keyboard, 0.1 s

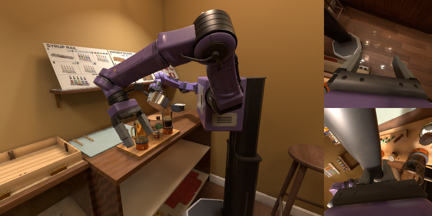R -82 183 957, -33 74 -58, 57 65 51, 29. L -79 193 429, 48 83 -28, -51 0 -86, 88. Base. Camera 428, -1 23 97, 100 4 0

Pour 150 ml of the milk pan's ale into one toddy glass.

R> x28
